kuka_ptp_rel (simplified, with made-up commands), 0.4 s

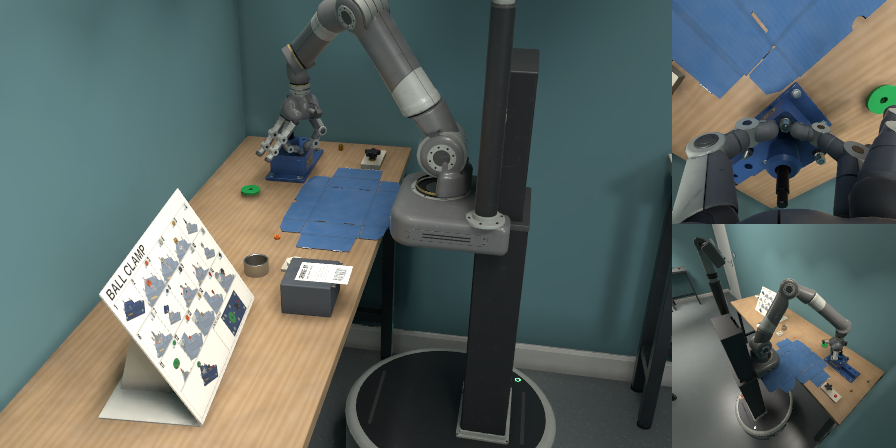R joints -3 28 -43 106 5 64 -114, 498 -270 88, 0 0 -100, 69 72 0, 13, tips 0 -19 158, 30 125 157, 0 17 160, -30 122 160. Torso joints 666. Base. Camera -110 1823 953, 21 -87 -45, -97 -23 -1

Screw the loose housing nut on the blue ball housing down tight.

PTP_REL {A1 7.12, A2 -0.95, A3 5.78, A4 -0.39, A5 2.63, A6 1.48, A7 -20.64}
GRIP(15.1)
SET_thumb({thumb_x 0.0, thumb_y -1.9, thumb_z 0.2})
SET_middle({middle_x 0.0, middle_y 2.2, middle_z 0.5})
SET_torso({t1 0.9})
